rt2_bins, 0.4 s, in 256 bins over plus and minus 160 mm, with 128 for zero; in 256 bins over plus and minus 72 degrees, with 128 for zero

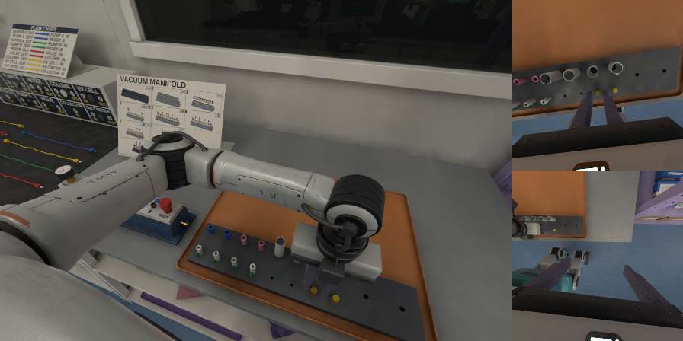R 307 -316 405, 0 0 -100, 0 -100 0, 128. L 355 6 61, 0 0 -100, 13 -99 0, 24. Base. Head 27 42. Camera 145 38 534, 66 34 -67, 45 -89 0

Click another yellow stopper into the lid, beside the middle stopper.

0 128 128 128 128 128 128 0 128 128 108 128 128 128 206 128 128 128 128 128
